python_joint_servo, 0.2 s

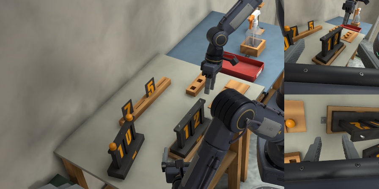R joints 10 26 30 117 -25 39 42, 400 -77 160, 8 31 -95, 9 94 32, 42. L joints 33 31 -27 99 56 106 28, 373 334 240, 29 -95 -12, -96 -29 0, 110. Torso joints 576. Base. Camera 56 1143 1259, 36 -67 -65, -92 -37 -13
right.servo_j([0.175, 0.452, 0.519, 2.046, -0.440, 0.676, 0.725])
right.gripper.move(0.042)
left.servo_j([0.568, 0.534, -0.478, 1.729, 0.976, 1.858, 0.493])
left.gripper.move(0.110)
torso.move(0.576)
base.move(0.000, 0.000, 0.000)

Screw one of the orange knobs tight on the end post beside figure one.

right.servo_j([0.240, 0.479, 0.560, 2.062, -0.578, 0.735, 0.356])
